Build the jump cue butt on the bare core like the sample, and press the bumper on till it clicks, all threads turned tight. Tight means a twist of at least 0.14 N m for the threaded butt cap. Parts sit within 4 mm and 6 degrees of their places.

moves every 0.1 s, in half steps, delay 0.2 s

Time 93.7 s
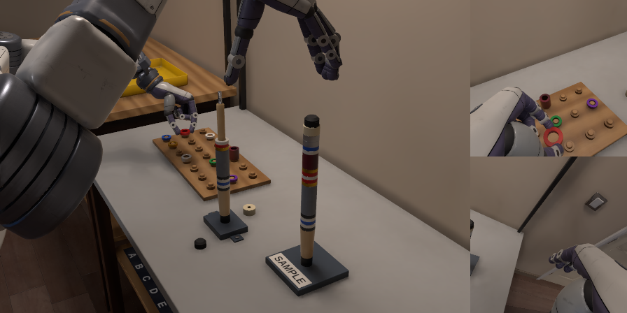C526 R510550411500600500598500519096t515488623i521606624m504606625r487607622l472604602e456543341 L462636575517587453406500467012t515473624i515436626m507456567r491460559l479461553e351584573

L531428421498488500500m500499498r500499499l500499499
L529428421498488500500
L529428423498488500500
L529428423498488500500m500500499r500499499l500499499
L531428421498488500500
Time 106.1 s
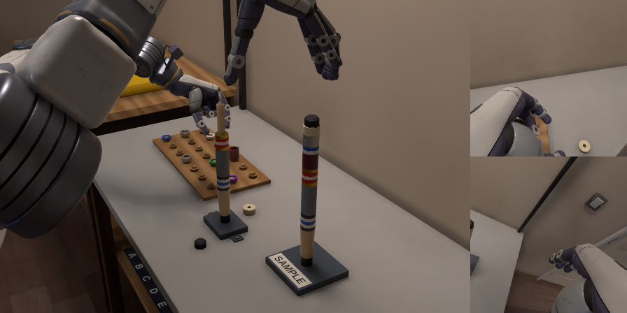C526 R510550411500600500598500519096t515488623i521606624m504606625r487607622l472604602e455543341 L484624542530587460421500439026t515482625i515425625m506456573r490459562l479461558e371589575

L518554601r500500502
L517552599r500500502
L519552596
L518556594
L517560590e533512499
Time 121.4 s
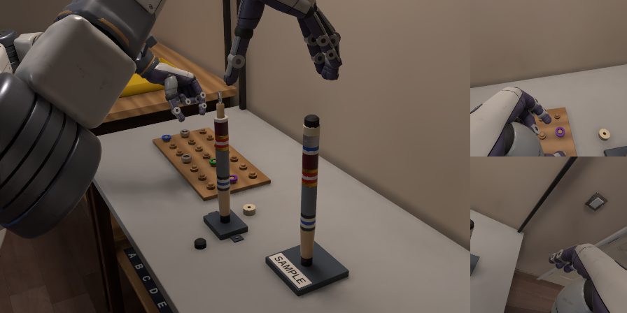C526 R509549411500600500598500519096t515488623i521606624m504606625r487607622l472604602e455543341 L467619554531586460421500439027t515482625i515425625m507456574r490460566l478461559e350583572

L464548599
L463548597
L464550599
L462550599
L463548597
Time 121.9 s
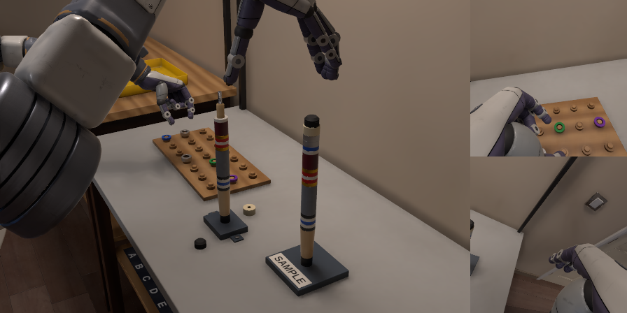C526 R510549411500600500598500519096t515488623i521606624m504606625r487607622l472604602e455543341 L457632580531586460421500439027t515482625i515425625m507456574r490460566l479461559e342582570

L463548597
L464548599
L465548597
L463552597
L469558585
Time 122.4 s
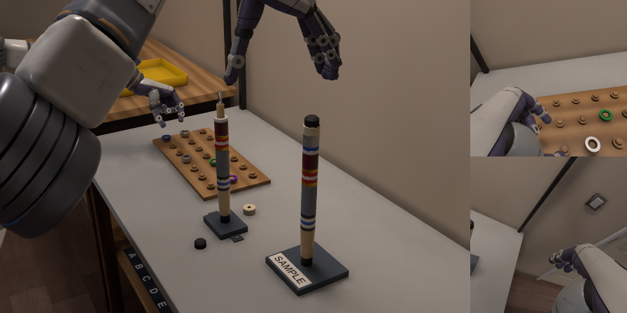C526 R510549411500600500598500519096t515488623i521606624m504606625r487607622l472604602e455543341 L447645606531586460421500439027t515482625i515425625m507456574r490460566l479461559e344584571

L472566574
L482566547
L491558523
L497536507
hold
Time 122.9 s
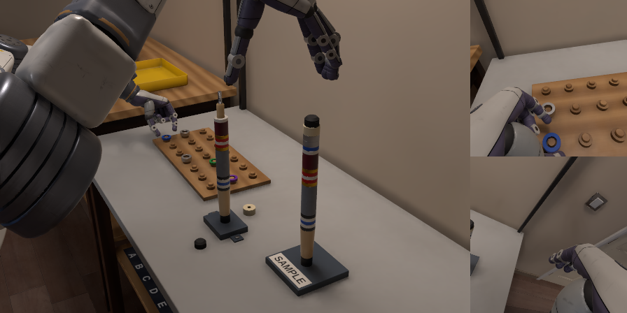C526 R510549412500600500598500519096t515488623i521606624m504606625r487607622l472604602e455543341 L441661622531586460421500439027t515482625i515425625m507456574r490460566l479461559e355587573

hold
hold
hold
L502502500t500488500i500512500
L501502498
Lt500488500i501513500
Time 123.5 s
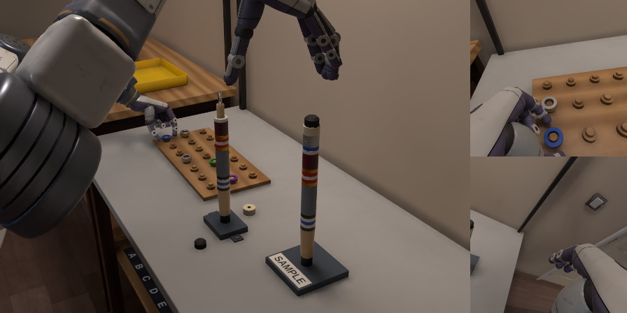C526 R510549411500600500598500519096t515488623i521606624m504606625r487607622l472604602e455543341 L441663622531586460421500439026t515482625i515425625m507456574r490460566l479461559e356587574

Lt500492500i500504500
Lt501495498i501506498m500500499r500500499
L500498500t501490496i502511496m500500497r500500497l500500497
L503476495t502487495i503516494
L507448484i502514496m500500497r500500497
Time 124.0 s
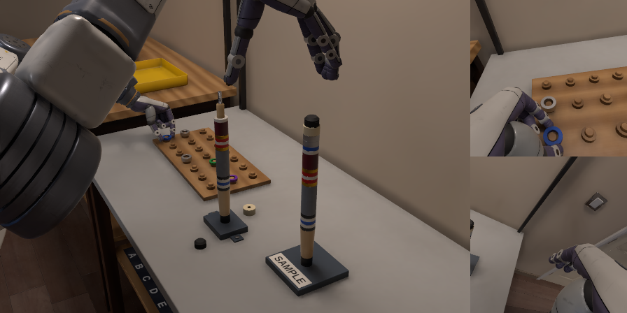C526 R510549411500600500598500519096t515488623i521606624m504606625r487607622l472604602e455543341 L441663622531586460421500439012t515472625i515434626m507456574r490460566l479461559e356587574

L517436457t502485496m500500497r500500497l501500498
L527434432m500500497r500500497l501499498
L534438418i502514496m500500497r500500497l501499498e454490488
L536440416m500500497r500500497l500500498e465494490
L536440416
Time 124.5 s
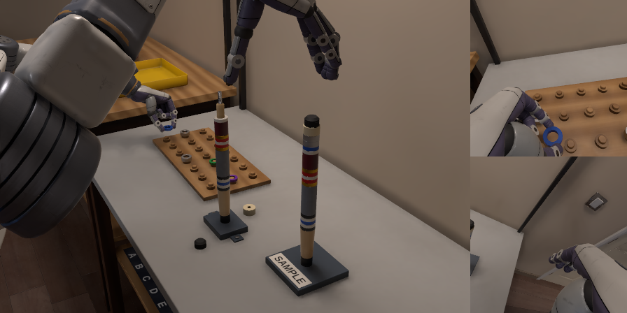C526 R509549411500600500598500519096t515488623i521606624m504606625r487607622l472604602e455543341 L446649612531587461421500439012t515472624i515435625m507456569r490460561l479460555e346585571

L533440414m500500497r500499497l500500498
L533442414
L536440416m500500497l500499498
L536440416
L536440416m500499498r499499499
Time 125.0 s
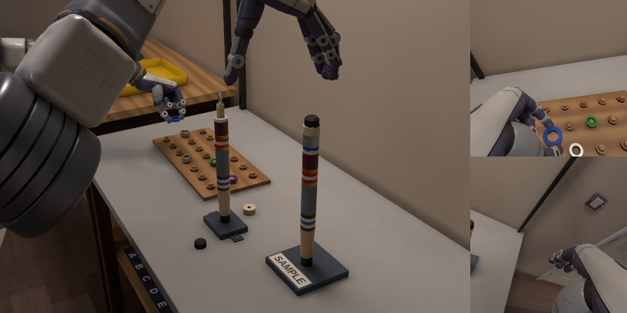C526 R510549411500600500598500519096t515488623i521606624m504606625r487607622l472604602e455543341 L455634589531587461421500439012t515472624i516435625m507456565r491459557l479460552e342582570

L536440416
L535440414
L535440414r500498499l500499499
L536440416
L535440414
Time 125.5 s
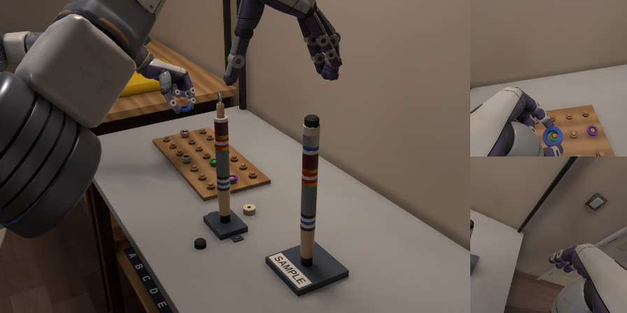C526 R510549411500600500598500519096t515488623i521606624m504606625r487607622l472604602e455543341 L464618567531587461421500438012t515472624i516435625m507455563r490458556l478459551e347582571

L534442416
L534440416
L535440414
L536440416
Re500502500 L537440413e597490500
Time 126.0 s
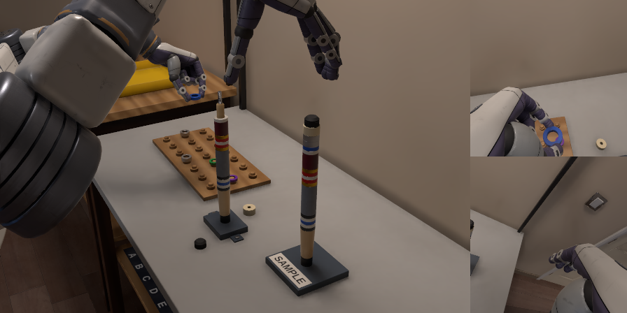C526 R510549411500600500598500519096t515488623i521606624m504606625r487607622l472604602e455543341 L473602545531587461421500438012t515472624i516435625m507455563r490457556l478458550e364584575

L535440414
L535442414
L535454414
L534468418
L528494434
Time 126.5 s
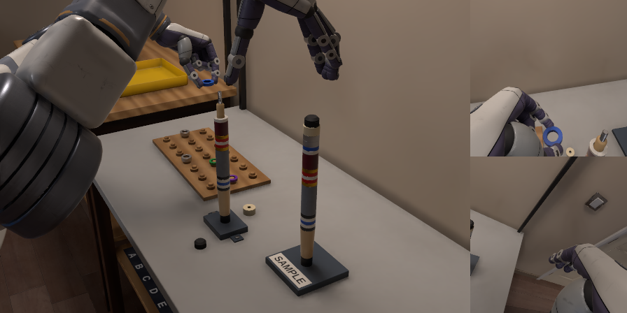C526 R510549411500600500598500519096t515488623i521606624m504606625r487607622l472604602e455543341 L482586522531587461421500439012t515472624i516435625m507455563r490457556l478458550e390580572

L520514454
L509518475
hold
hold
hold
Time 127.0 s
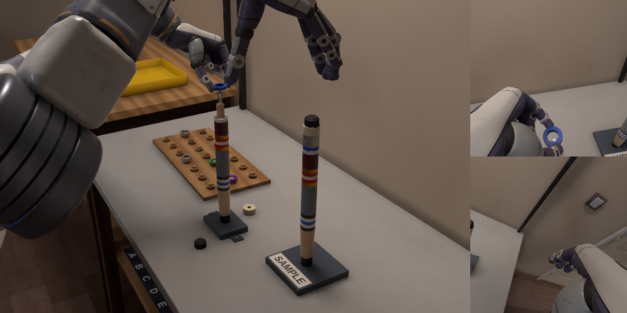C526 R510550411500600500598500519096t515488623i521606624m504606625r487607622l472604602e455543341 L487586509531587461421500438012t515472624i516435625m507455563r490457556l478458550e401579569

hold
L502518500
L500538500
L500546500
L500544500e487510505
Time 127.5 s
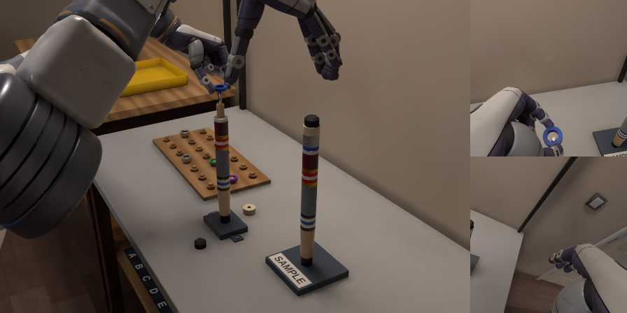C526 R510549411500600500598500519096t515488623i521606624m504606625r487607622l472604602e455543341 L487589509531587460421500439012t515472624i516435625m507455563r490457556l478458550e400581570

L500546500
L500546500t503486497
L500532500
hold
hold
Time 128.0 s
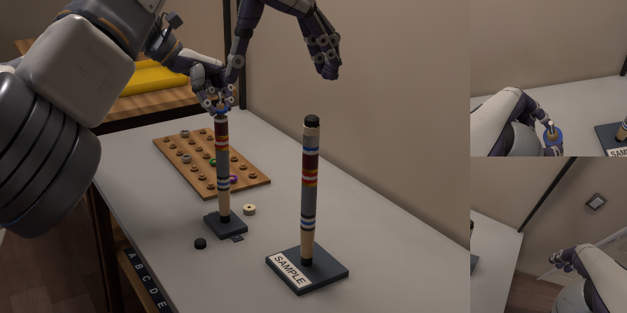C526 R510549411500600500598500519096t515488623i521606624m504606625r487607622l472604602e455543341 L487601509531587460421500439012t516472624i516436625m507455563r490457556l478458550e397584571

hold
Lt501493498i501507498
L497500505t499500500i500501500
L491500512t500502500i500498500
L481500525500502500500t500504500i500496500
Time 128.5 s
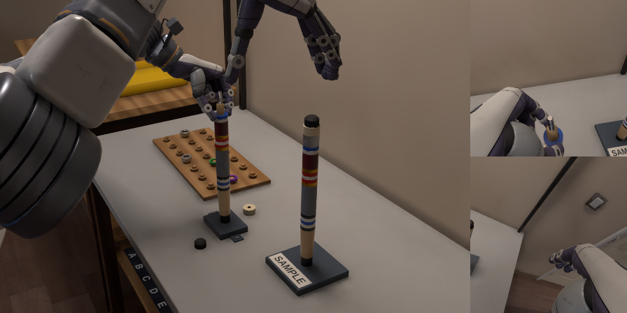C526 R510549411500600500598500519096t515488623i521606624m504606625r487607622l472604602e455543341 L487601509531587460421500439013t516473624i516435625m507455563r490457556l478458550e397584571

L469500544500506500500t500509500i500490500m500501503r500501502l500501501
L459506563500510500500t499508500m500501507r500504504l501502505
L460526575500512500500t499505500m500502507r500501505l500502504
L468546582500514500500t499501500m499501507r500501503l501502504
L475560584500514500500m499500505r500499504l500501504
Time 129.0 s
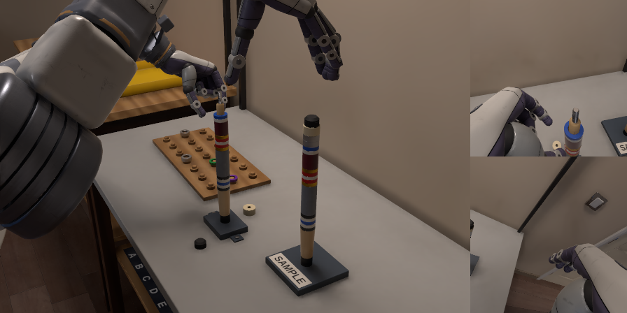C526 R510549411500600500598500519096t515488623i521606624m504606625r487607622l472604602e456543341 L480602520529587459418500443026t516482625i516426626m507456567r490459559l478460553e379585574

L475564586500514500500
L477564584500514500500m500499502r500499503l500499503
L475564584500514500500r500500502l501500502
L477564584500514500500
L477564584500514500500m500500501r500501501
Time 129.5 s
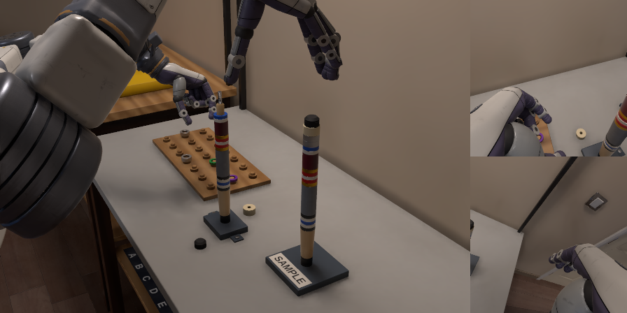C526 R510549411500600500598500519096t515488623i521606624m504606625r487607622l472604602e455543341 L473618541523587455411500454027t515482625i516425626m506456573r490458564l478461558e359584574

L476564582500514500500r500501501
L475566584502514500500
L475566584502514500500r500501501
L476564582502514500500
L476564582500514500500
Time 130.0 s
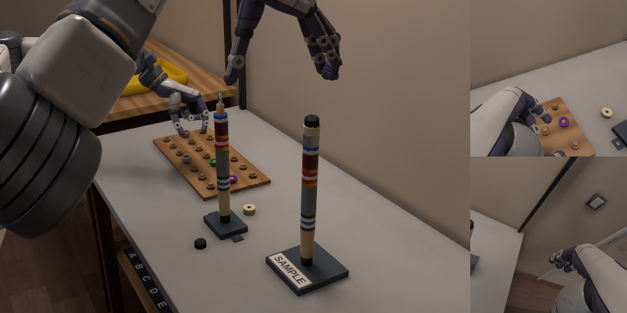C526 R510549411500600500598500519096t515488623i521606624m504606625r487607622l472604602e455543341 L466635563517586453406500465027t515482625i516425626m506456574r490459565l479461559e353583573

L478566579500514500500
L481572566502512500500
L485576551502510500500
L492570529
L498554511
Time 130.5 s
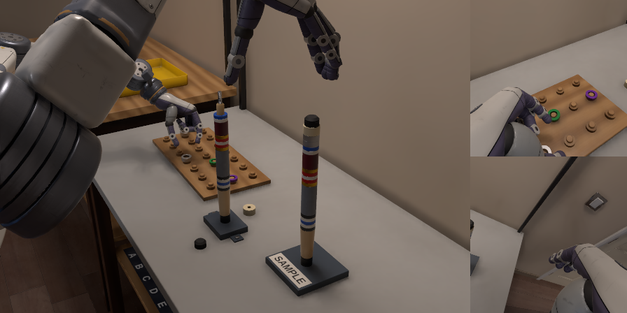C526 R510549411500600500598500519096t515488623i521606624m504606625r487607622l472604602e455543341 L460653583512586451403500476027t515482625i516425626m506456574r490460566l479461559e359587574

L498532500
hold
L500500500
hold
hold
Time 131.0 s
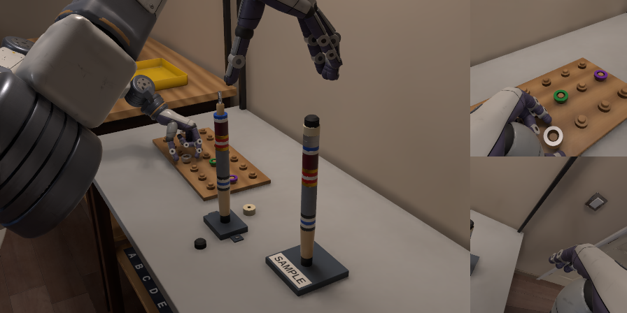C526 R510549411500600500598500519096t515488623i521606624m504606625r487607622l472604602e456543341 L460662585511586451403500477027t515482625i516425626m506456574r490460566l479461559e362589574

Lt500487500i500512500
L500502500
Lt500487500i500513500
Lt500496499i500505499
Lt500495498i500506498m500500499r500500499l500500499
L502498500t501490496i502511496m500500497r500500497l500500497
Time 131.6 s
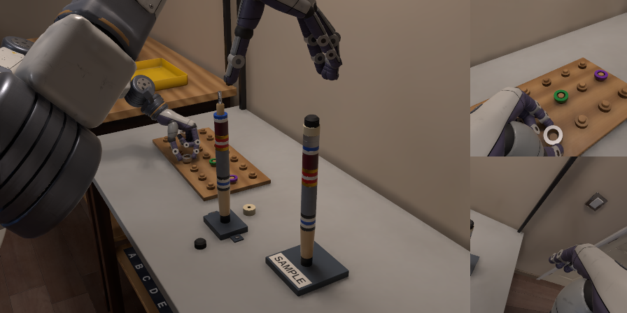C526 R510549411500600500598500519096t515488623i521606624m504606625r487607622l472604602e455543341 L460662585512587451403500477012t515472625i515434626m506456574r490460566l479461559e362589574

L503474495t501486496i502513496
L505444486500498500500t501486496m500500497r500500497
L512424464500494500500t501485496i502514496m500500497r500500497l501499497
L521418440500490500500m500500497r500500497
L524418429500486500500m500500497r500500497
